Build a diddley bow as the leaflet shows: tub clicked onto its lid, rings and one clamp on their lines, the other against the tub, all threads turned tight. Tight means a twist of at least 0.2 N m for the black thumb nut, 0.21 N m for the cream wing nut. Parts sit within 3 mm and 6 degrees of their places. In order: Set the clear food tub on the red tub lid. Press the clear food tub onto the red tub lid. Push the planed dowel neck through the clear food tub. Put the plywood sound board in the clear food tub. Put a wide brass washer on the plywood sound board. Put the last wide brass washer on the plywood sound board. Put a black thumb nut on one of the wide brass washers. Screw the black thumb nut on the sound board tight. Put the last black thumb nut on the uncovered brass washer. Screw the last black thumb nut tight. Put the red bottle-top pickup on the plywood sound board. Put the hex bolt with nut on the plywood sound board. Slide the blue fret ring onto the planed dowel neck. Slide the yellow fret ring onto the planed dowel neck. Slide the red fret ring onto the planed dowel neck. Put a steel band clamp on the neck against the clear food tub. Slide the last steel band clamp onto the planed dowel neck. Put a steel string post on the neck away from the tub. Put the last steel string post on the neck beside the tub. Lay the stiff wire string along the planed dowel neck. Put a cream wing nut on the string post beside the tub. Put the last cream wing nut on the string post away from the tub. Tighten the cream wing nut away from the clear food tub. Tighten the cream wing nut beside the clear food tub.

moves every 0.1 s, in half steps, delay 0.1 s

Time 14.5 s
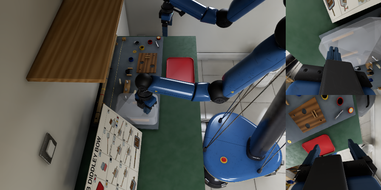C554 R520740544500600500531500595094e592705518 L487762417500600500423501564004e565711405

L502496502
L508474513500508502500
L517452530502518502500
L531452556502534500500
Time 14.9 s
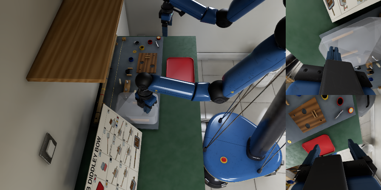C554 R520740544500600500531500595094e592705518 L488758419500600500426500567004e566712405

L543464582500550500500
L552480597500560500500
L555494603500562500500
L557500602502564500500
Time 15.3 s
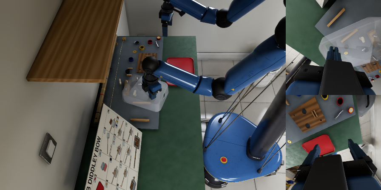C554 R520740544500600500531500595094e592705518 L496752434500600500452500588004e570713410

L555498603502564500500
L555498603502564500500
L557500602502564500500
L557500602502564500500
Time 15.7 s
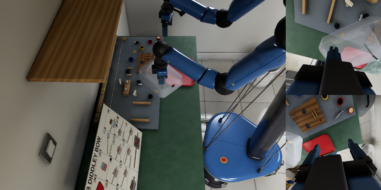C554 R520740544500600500531500595094e592705518 L510752460500600500506500600004e576713419

L555500603502562500500
L552512599502560500500
L546530588502554500500
L534544563502538500500
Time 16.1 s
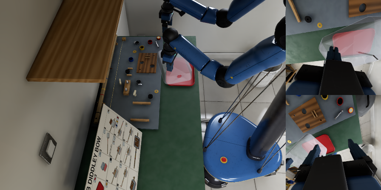C554 R520740544500600500531500595094e592705518 L521754479500600500546500589004e577712426

L520550537502522500500
L508532515502510498500
hold
L500498498
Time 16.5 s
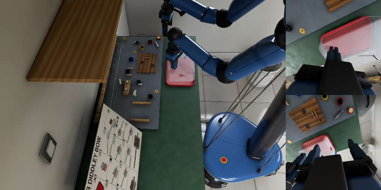C554 R520740544500600500531500595094e592705518 L526763489501600500564500577004e579711430

hold
L500502500500500500500
L500512498
L499522494500502500500
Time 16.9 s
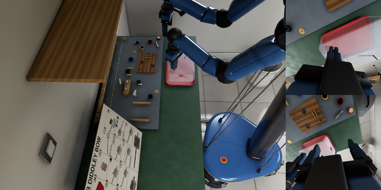C554 R520740544500600500531500595094e592705518 L526763489501600500564499577004e579711430

L499522494
L500514498
L500512500
L500510500
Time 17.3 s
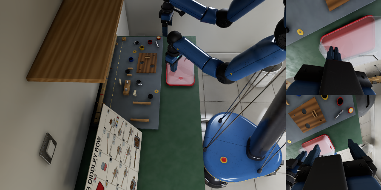C554 R520740544500600500531500595094e592705518 L525768488501600500564500577004e579711429

L502504500
hold
hold
hold
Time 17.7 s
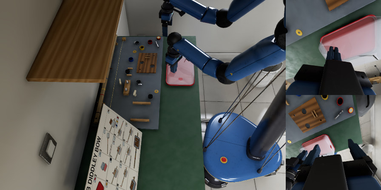C554 R520740544500600500531500595094e592705518 L525769488501600500564500577004e579711429

L500500500500500500513
hold
hold
hold
hold
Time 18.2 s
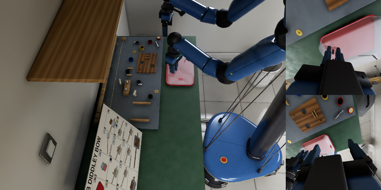C554 R520740544500600500531500595094e592705518 L525769488501600500564500577017e579711429

hold
L502486500
L502462502
L514460522503500506491
L530480552508498511500
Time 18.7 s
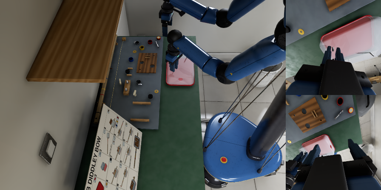C554 R520740544500600500531500595094e592705518 L526763490499600501564500577017e580711430

L541500566510498513483
L538510563510498513500
L528522546508498511500
L514534522
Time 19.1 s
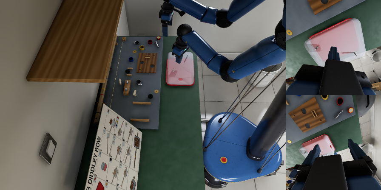C554 R520740544500600500531500595094e592705518 L534766503490599508563501578000e584712432

L503530506
L500514500
hold
hold
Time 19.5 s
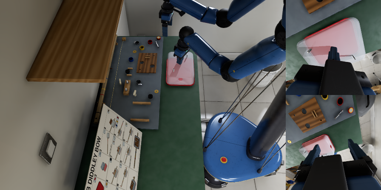C554 R520740544500600500531500595094e592705518 L535769504489599508563500578000e585712432

hold
L500504498
L500510500
L498516500
L498522500
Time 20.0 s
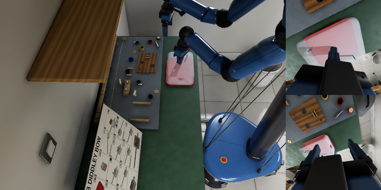C554 R520740544500600500531500595094e592705518 L535769504489599508563500578000e585712432

L498528500
L498532500
L496536501
L496538499
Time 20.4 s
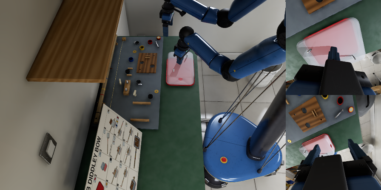C554 R521740543500600500531500595094e592705518 L535770504489599508563501578000e584711433

hold
L496538501
hold
hold
R491496506501500504500 L496512501
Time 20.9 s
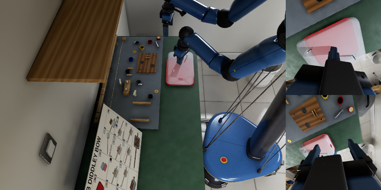C554 R521740543500600500531500595094e592705518 L535770504489599508563500578000e584711434

R489486508503500508500 L492484499500502502510
R491476507504500510500 L477456494499506506506
R494466503504500514500 L459436484498512511508
R498458498504500515500 L437432471492520513500
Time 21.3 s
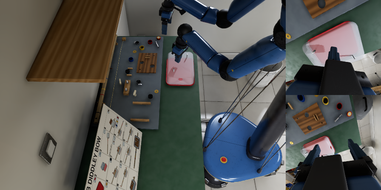C554 R518735545492600503531500595094e593707518 L529762503486599507567504574003e583711433

R496454499504500515500 L415432463489526518507
R492454503507500517500 L403434463487528520500
R491454507507500517500 L401436463487528520505
R489452506504500515500 L399436465487528520500
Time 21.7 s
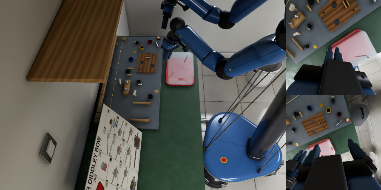C554 R517725545479597507531500595094e594707517 L509747495473596502579521558015e576708434

R491452506504500515500 L401436465487528520504
R492450503507500517500 L403432465487530522500
R494448503506500515500 L405432464485530523505
R494448503504500515500 L405434462485528521500
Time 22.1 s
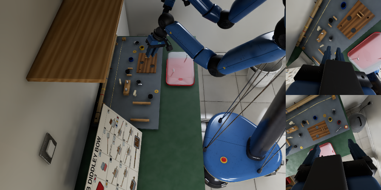C554 R515713546467594511531499595094e594707518 L487732487458591500585539536024e567704435

R492450503504500515500 L403434465487528520504
R491452506504500514500 L402434467487528522500
R491454506504500514500 L402432467487530522504
R494460503504500512500 L406434466487530520500
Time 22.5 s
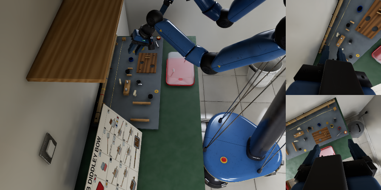C554 R513703547457589514531500595094e592706519 L465718479445583502583554513032e558698434

R496466503504500510500 L410436468487528520503
R496472503503500508500 L423444472491522518500
R498478500503500506500 L442456479492518513500
R500488500 L470476489
